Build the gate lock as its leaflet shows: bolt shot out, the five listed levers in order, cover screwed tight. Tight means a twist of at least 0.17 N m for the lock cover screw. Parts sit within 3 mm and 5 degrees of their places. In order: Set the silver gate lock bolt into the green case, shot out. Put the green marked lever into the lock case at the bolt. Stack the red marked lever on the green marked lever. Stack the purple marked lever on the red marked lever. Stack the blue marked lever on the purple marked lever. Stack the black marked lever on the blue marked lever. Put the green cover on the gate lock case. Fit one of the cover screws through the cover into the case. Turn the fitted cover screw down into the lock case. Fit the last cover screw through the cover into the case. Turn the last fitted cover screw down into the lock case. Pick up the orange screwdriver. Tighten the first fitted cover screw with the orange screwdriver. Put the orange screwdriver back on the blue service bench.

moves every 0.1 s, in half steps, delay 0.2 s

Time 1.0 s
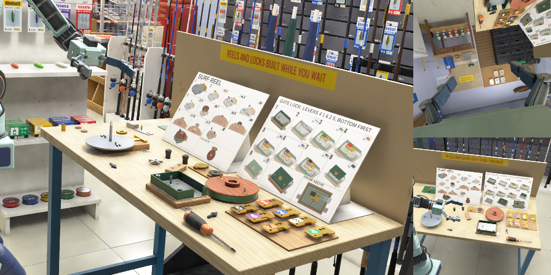C516 R441572654565524428573507568138e355497653

hold
B503498500
B511493500
B522485500
B533478500
B542473500
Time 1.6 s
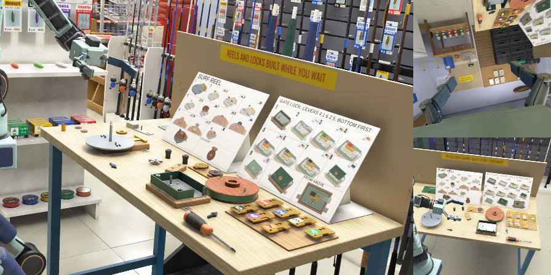C516 R448572653565524428573507568138e360497653

B548469501
B550467501
B551467501
B547469500
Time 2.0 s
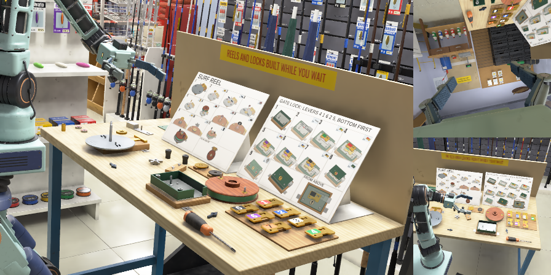C516 R473572653565524428573507568138e384497652

B542472500
B534477500
B525483500
B515491500
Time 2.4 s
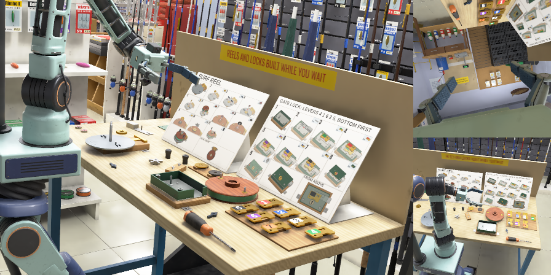C516 R493573653565524428573508568138e406497652

hold
hold
hold
hold
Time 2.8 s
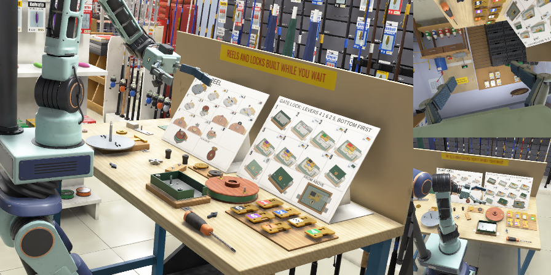C516 R497572653565524428573508568138e410497652

hold
hold
R495506513501498504460
R489512532500496511460
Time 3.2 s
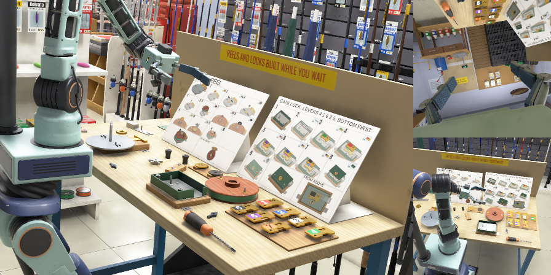C516 R496572653565524428573507568138e410497652

R479520558502494518460
R471528577502490524460
R466534592503488529460
R464536596504486531460
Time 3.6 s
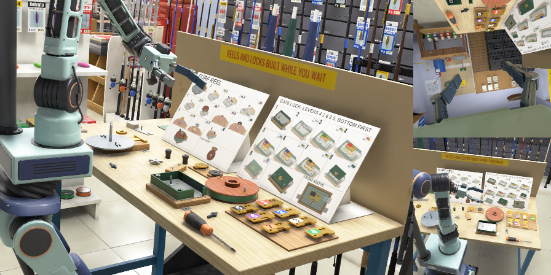C516 R492577664565533431568516571103e410497656

R466536598505484529473
R466536598505484529500
R465536598505482529500
R466536598505480529500
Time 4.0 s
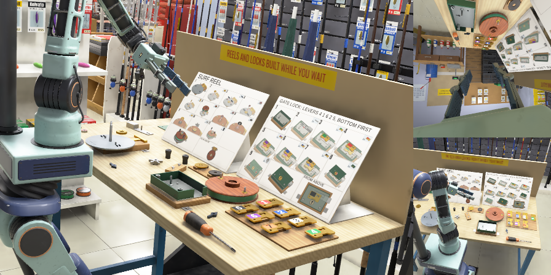C516 R485584685563548439555528579062e411499664

R464534596505480527500
R463536599506480525500
R466536598506478525500
R466536596507476524500
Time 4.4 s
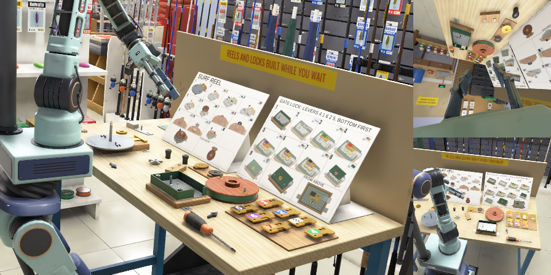C516 R476593709559564451534535587062e411501672

R465534598507476524500
R463536599507476524500
R465536600507474522500e497514537
R466534598508474520500e496516535
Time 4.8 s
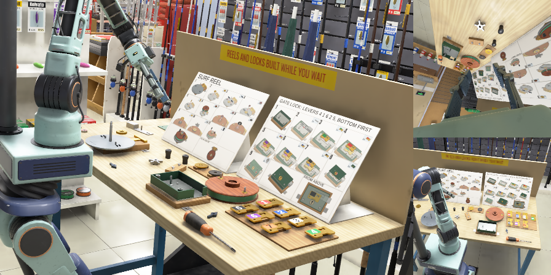C516 R469600728555575462515536592062e412504681

R464534597510474520500
R463536599510472519500
R466534598509472516500
R464534597509470516500
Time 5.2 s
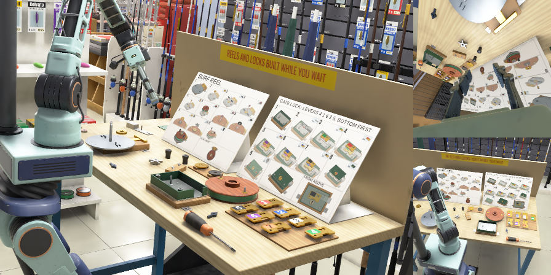C516 R461607749549584477492531595062e412508689

R466536596511470517500
R466534596512470515500
R466534598511472512500
R463534599513470511500
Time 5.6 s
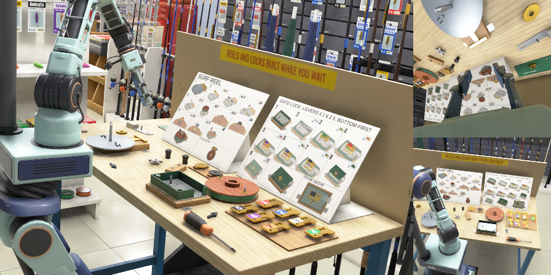C516 R452616773541591494465522591062e414513698

R465536600514470509500
R466534598514470509500
R465534600514468509500e506534538
R466534596514470507500
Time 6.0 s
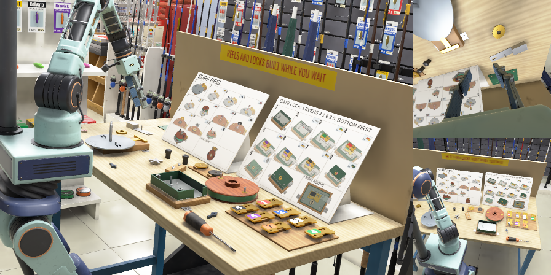C516 R444624795534594510445511583062e416521707

R466536592515472505500
R471540581514474503500
R483542555510482501500
R489542532508490501500
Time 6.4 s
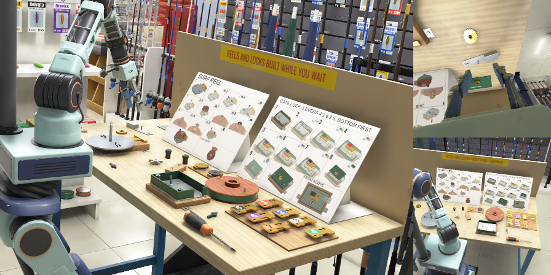C516 R438630812528593523431503572062e417530715

R495534513
R501522503502498501500
R503512499
hold
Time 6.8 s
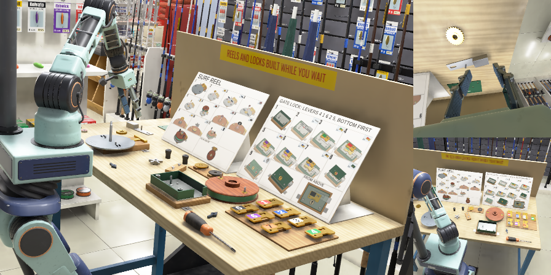C516 R436638816526593527427500569062e418534718

hold
hold
R500506500
R497516501
R497522501
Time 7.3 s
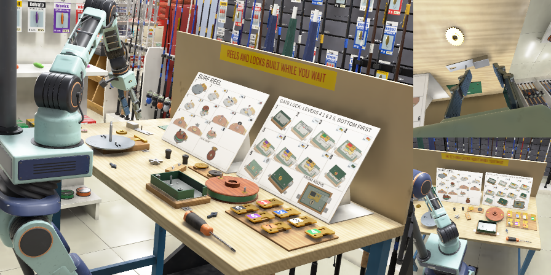C516 R437638816526593527427500569062e418534719

R500524500
R500528500
R500528500
R500524500
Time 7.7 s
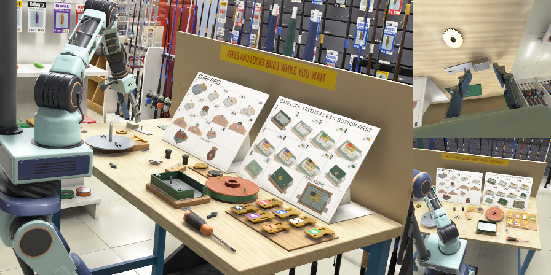C516 R436643816526593527427500569062e418536720

R500520500
hold
R500502500
hold
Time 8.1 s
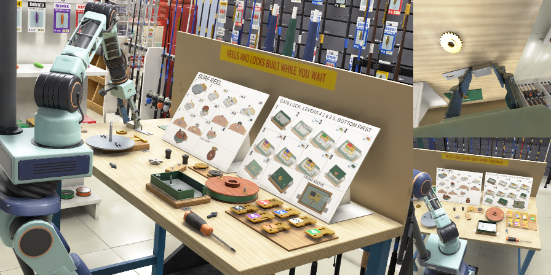C516 R436648816526593527427500569062e418538722

hold
R500500500500500500473
hold
hold
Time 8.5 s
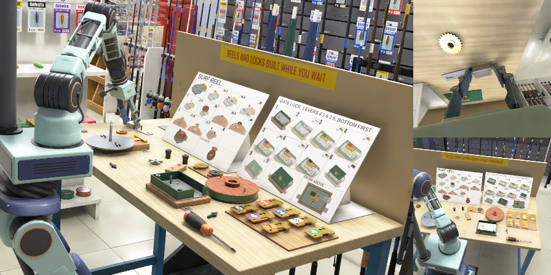C516 R436648816526593527427500569062e418538722

hold
hold
hold
R500498500
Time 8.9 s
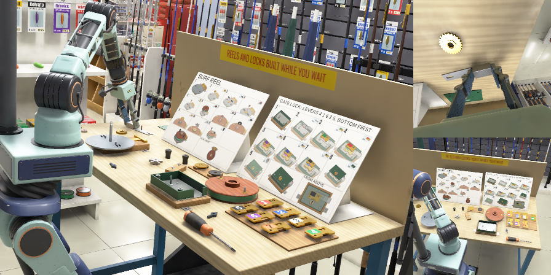C516 R436648816526593527427500569047e418538722

R500488500
R500470500
R500444500
R501426498500502500500
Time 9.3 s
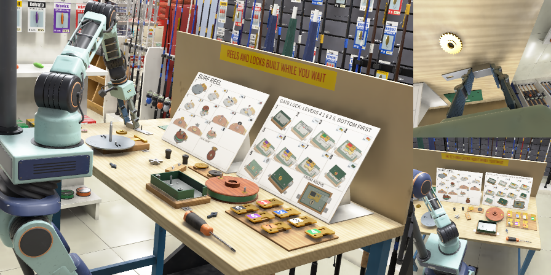C516 R436647816526593527427500569047e418537721

R506426483501510503500
R515440463502518507500
R528464433504530514500
R538484410503542520500
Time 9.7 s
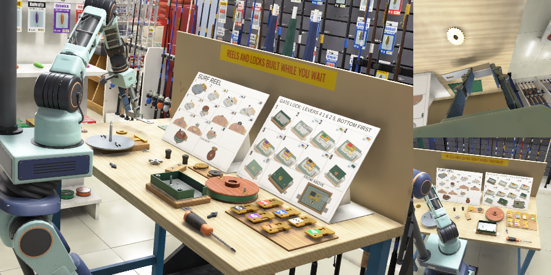C516 R437633814525593527431498572047e419529714

R543496396503550522500
R542498392501552522500
R542500392499552521500e508460446
R544500393499554521500
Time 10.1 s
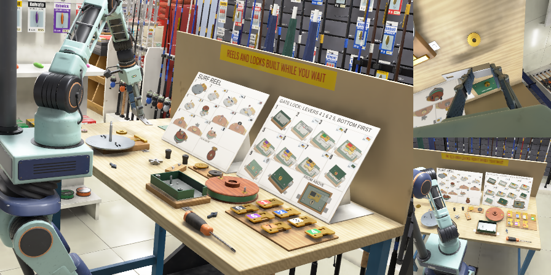C516 R446630791519596522462486592047e423517701

R544500393497554520500
R547500391498554518500
R544500393496554518500
R545500391494556517500
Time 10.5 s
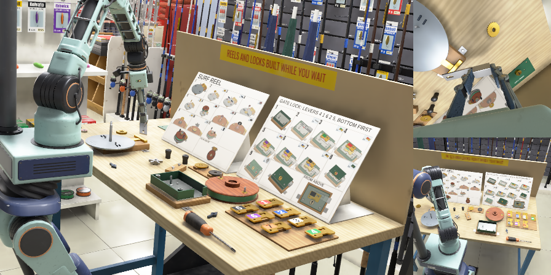C516 R454630771512598516498484599047e425510689

R544500393494554517500
R543498394495554515500
R545498391493554514500
R542500392491554514500
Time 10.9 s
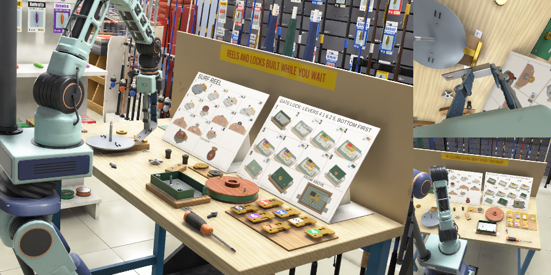C516 R465630745504599510545489589047e427506679

R544500393490554511500
R543500394490554511500
R542500392488554511500
R544500393488554511500
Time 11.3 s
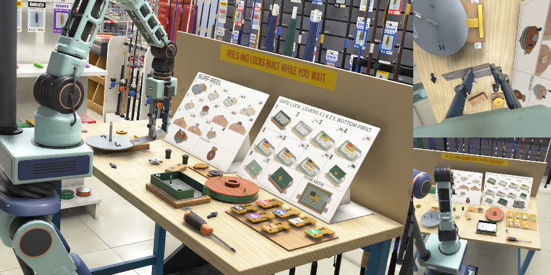C516 R474630722497600503577500564047e429504672

R542498392486554510500e513502492
R543498390485556507500
R542500394485554507500
R544500393483552507500
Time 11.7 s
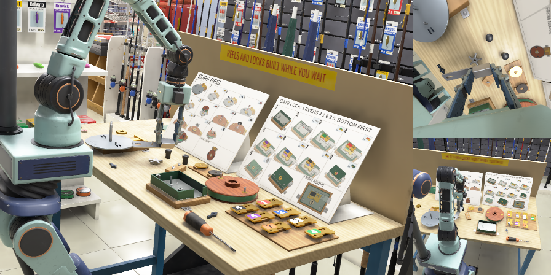C516 R482630701491600497594510532047e432504669

R544500393483554505500
R544498393482554504500
R542500392480554503500
R543500394480552502500
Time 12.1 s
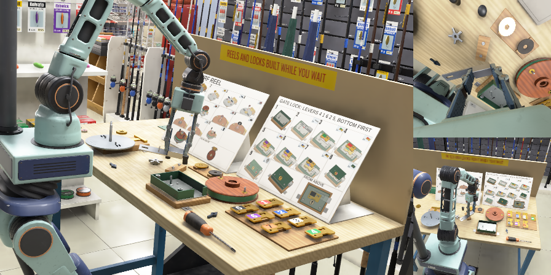C516 R491630678484598491598516490047e439506667

R542498394478552501500
R542498394478550501500e548528508
R542500392477552500500
R542500398477548498500
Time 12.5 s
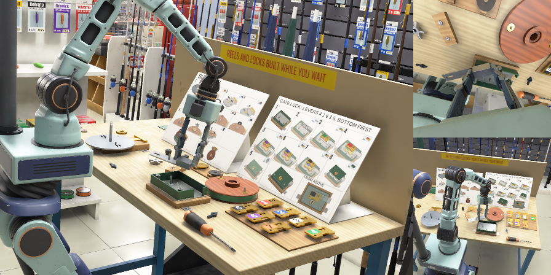C516 R501630655476596484586513450047e449511668

R535504413480540497500
R526510431484532498500
R516512459490520499500
R508512484496508499500
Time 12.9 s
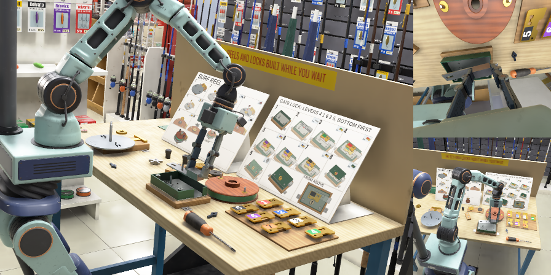C516 R509631635471593479564503423047e460518668

R501506496498502499500
hold
hold
hold
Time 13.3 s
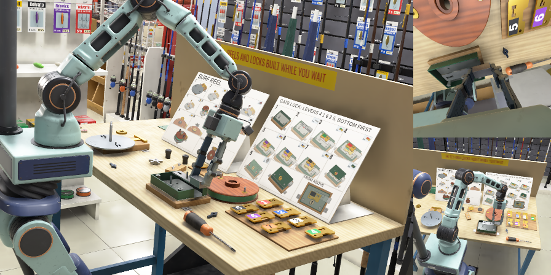C516 R511634631470593478558500419047e462520668

hold
hold
hold
R497498501
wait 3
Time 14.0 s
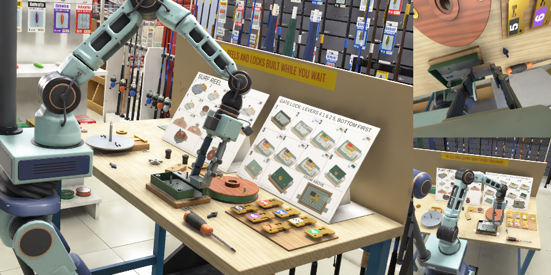C516 R510634631470593478559500419047e462520668

R501500503
R501502504
R499506508501500503500
R499506508
R500506506
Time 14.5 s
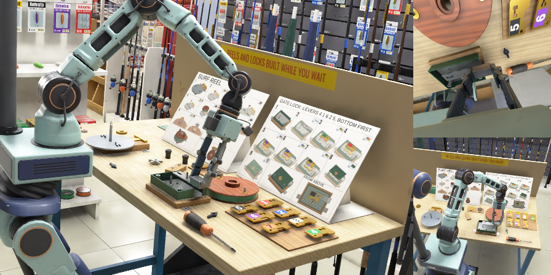C516 R510634632469593478558500419047e462520668

R501506504
R499508502
R500508500
R500508500
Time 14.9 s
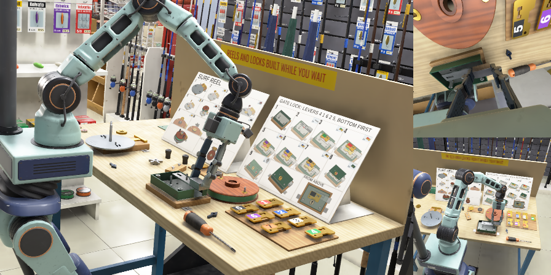C516 R510637633469592478558501419047e463521669

R500508500
R500508500
R500508500
R500508500
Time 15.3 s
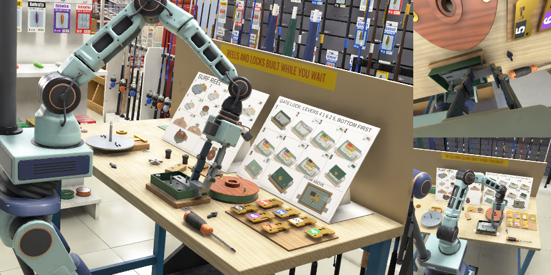C516 R510639633469592478558501419047e464522669

R500508500
R500508500
R500508500
R500508500
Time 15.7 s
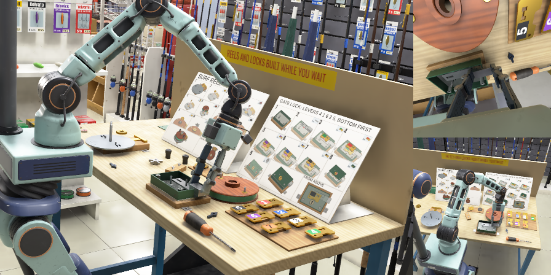C516 R510641633469592478559501419047e465523669

R500508500
R500506500
hold
hold
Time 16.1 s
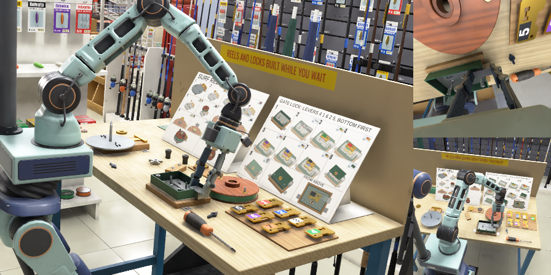C516 R510642633469592478558501419047e466524669

R500498500
hold
hold
hold
R500500500500500500525
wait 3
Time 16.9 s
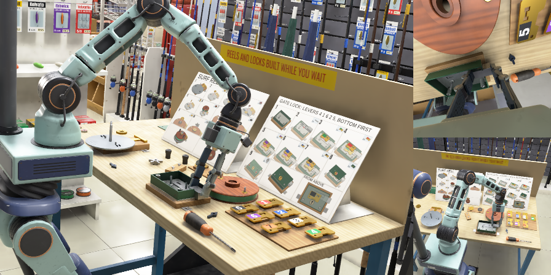C516 R510642633469592478558501419050e466524669

hold
hold
R500496500
R500486500
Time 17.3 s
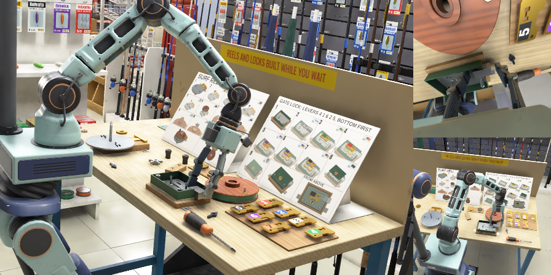C516 R510642633469592478559501419072e466524669

R500470500500498500500
R503452499
R513442492500492500500
R534454480503480497500
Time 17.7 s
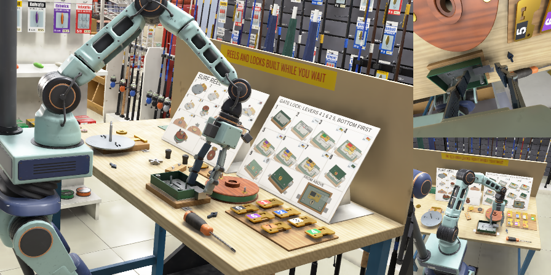C516 R511636632469593478559501419072e463521668

R560472468506468496500
R579490456508456496500
R591502452506450496500
R597504447505446493500
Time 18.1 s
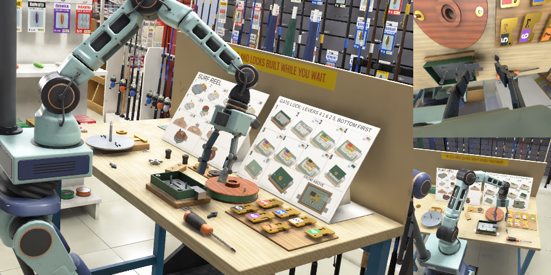C516 R522629626477594476576502435072e464521664

R599506448503444492500
R596506449500444494500
R598506450498444493500
R598506450496446492500
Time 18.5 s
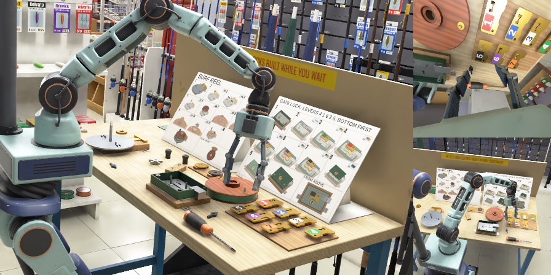C516 R546631614493596471597500476072e472527656

R597506447496446494500
R599506448493444495500e533544465
R598506450489446494500
R600504450487446495500
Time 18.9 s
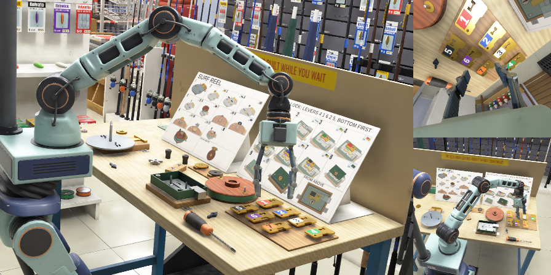C516 R567632602508594468599497516072e480536647

R594506450487448495500
R589512453487452495500
R573518462487460495500
R549530475491474497500
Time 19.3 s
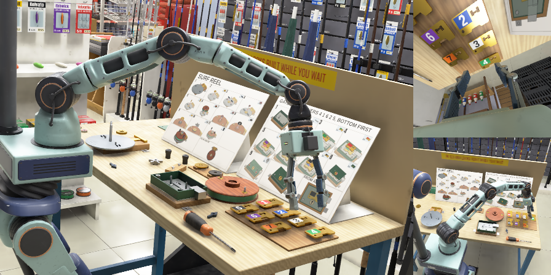C516 R584633593520592465588499547072e487549639

R528534487494486498500
R514528496
R504518501499498497500
hold
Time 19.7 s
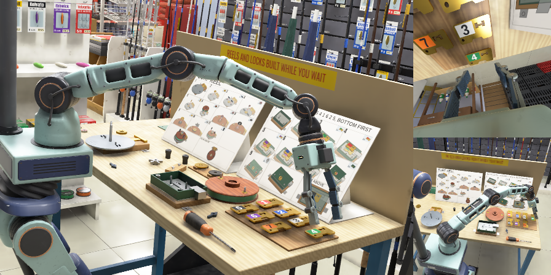C516 R591639589525590464581500558072e490558635

R500502500
hold
hold
hold
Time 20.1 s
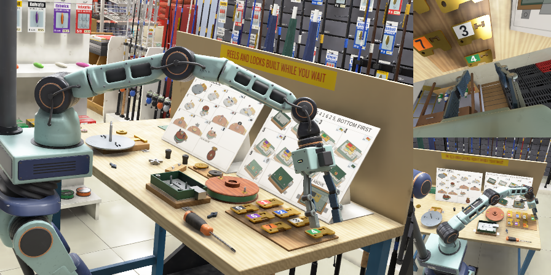C516 R591640589526590464581500558072e490558636

R496502505500500500508
R495506509
R495508509
R494510506
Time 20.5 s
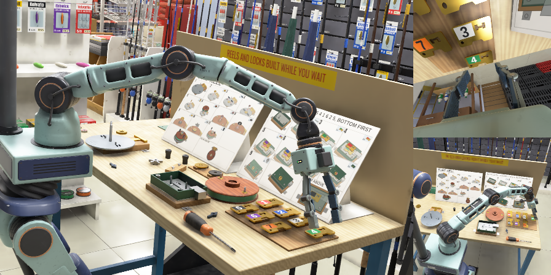C516 R591641590526590464581500558080e490557636

R494512504
R497514503
R499516502
R500516500
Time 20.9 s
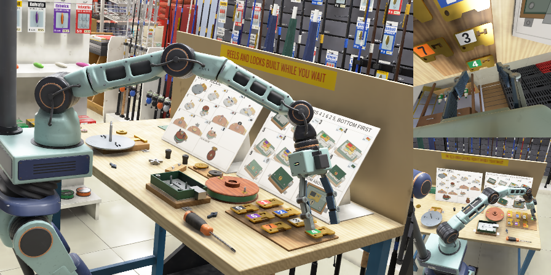C516 R590643591526589464581500558080e490556637

R500514500
R500512500
hold
hold
